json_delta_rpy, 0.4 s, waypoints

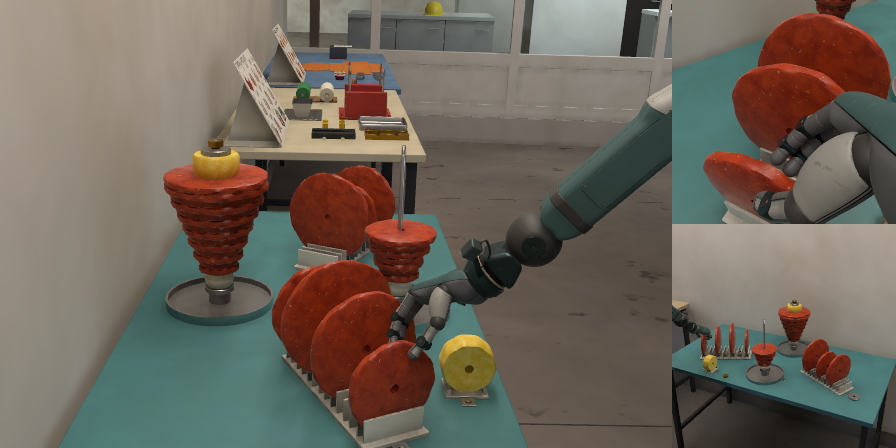R 269 564 142, -33 53 -78, 92 37 -14, 26, tips 15 27 124, 21 68 125, 4 68 125. Base. Camera -720 856 665, 93 -17 -31, -18 -98 2

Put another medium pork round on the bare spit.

{"arm": {"position": {"x": 0.5, "y": -0.5, "z": -28.7}, "rotation": {"roll": 0.0, "pitch": -0.1, "yaw": -0.1}, "grip": 0.19, "thumb": {"thumb_x": 0.0, "thumb_y": 4.3, "thumb_z": -0.1}, "index": {"index_x": 0.0, "index_y": -5.3, "index_z": 0.4}, "middle": {"middle_x": 0.0, "middle_y": -4.3, "middle_z": 0.0}}, "base": {"forward": -0.2, "left": 0.0, "turn_left": 0.0}}
